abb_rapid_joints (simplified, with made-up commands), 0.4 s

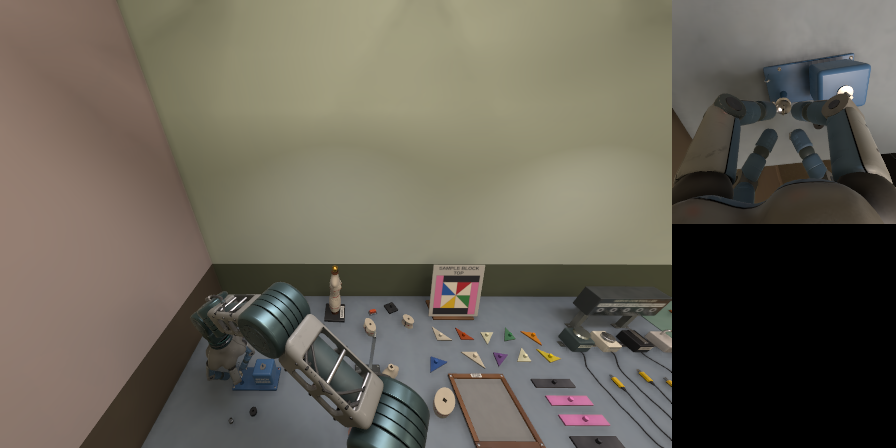R joints -40 -29 50 79 0 51 -155, 360 543 108, 0 0 -100, -72 -69 0, 32, tips 0 -26 157, 25 0 157, 0 25 157, -25 0 157. Torso joints 573. Base. Camera 30 175 868, 85 11 -51, 13 -99 0
MoveAbsJ [-39.8,-28.7,50.3,78.9,0.1,50.7,-155.3], v10, fine, tool0;
g_MoveTo 32.2;
Set_thumb [0.0,-25.8,157.4];
Set_index [25.0,0.0,157.0];
Set_middle [0.0,25.4,157.0];
Set_ring [-25.2,0.0,157.4];
Set_torso [572.8];
Set_base [0.0,0.0,0.0];

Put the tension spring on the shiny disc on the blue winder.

MoveAbsJ [-40.9,-36.3,46.0,91.8,0.0,42.3,-146.6], v300, fine, tool0;
g_MoveTo 7.7;
Set_thumb [0.0,-13.4,152.4];
Set_index [7.1,0.0,149.1];
Set_middle [0.0,7.4,149.1];
Set_ring [-6.7,0.0,149.1];
